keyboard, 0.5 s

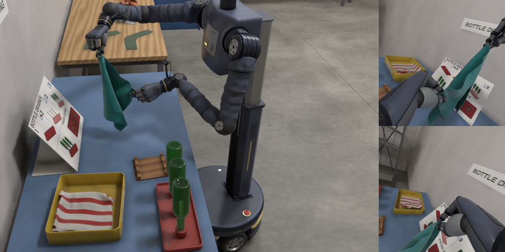R -373 734 1535, 1 92 -38, -47 -33 -82, 0, tips 13 38 126, 17 51 125, 7 45 63, -10 43 56, -22 41 51. L -241 918 1532, -87 42 27, 37 18 91, 0, tips 12 -42 125, 16 -53 126, 6 -45 63, -10 -43 56, -22 -41 51. Base. Camera 1163, 1 58 81, 100 -2 0

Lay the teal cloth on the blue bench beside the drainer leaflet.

R> a36 f68 s7 i3 e3 l1 L> d18 r38 s50 k20 q2 l13
